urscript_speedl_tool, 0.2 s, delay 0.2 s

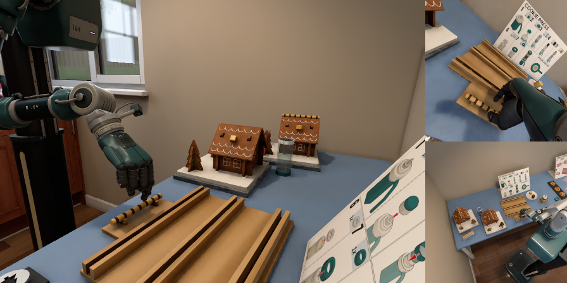R -162 247 477, -1 100 0, 85 0 -52, 13, tips 15 27 124, 15 66 125, 6 44 75, -10 40 66, -22 39 60. Base. Camera 308, 0 25 97, 100 -2 0

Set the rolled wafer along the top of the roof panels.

speedl(in_tool([0.000, -0.003, 0.058, 0.00, 0.00, 0.00]), a=5)
rq_move(220)
set_thumb([0.000, 0.000, 0.000])
set_index([0.000, 0.000, 0.000])
set_middle([0.000, 0.000, 0.000])
set_ring([0.000, 0.000, 0.000])
set_little([0.000, 0.000, 0.000])
set_base([0.000, 0.000, 0.00])
